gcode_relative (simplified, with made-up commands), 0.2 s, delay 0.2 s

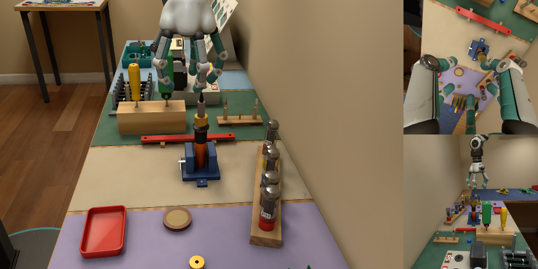R 557 -187 258, -1 -1 -100, 75 -66 0, 78, tips 0 -54 147, 42 -14 147, 26 36 147, -26 35 147, -42 -14 147. Base. Camera 450 -775 506, 19 82 -54, 98 -22 2

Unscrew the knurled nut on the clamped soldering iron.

G91 G1 X6.2 Y3.4 Z-1.2 A-0.2 B0.3 C-3.3 S52.7
M100 (thumb) 0.0 6.9 -1.0
M100 (index) 0.1 -0.7 -0.9
M100 (middle) -0.1 0.2 -0.9
M100 (ring) 0.1 0.2 -0.9
M100 (little) -0.1 -0.7 -0.9
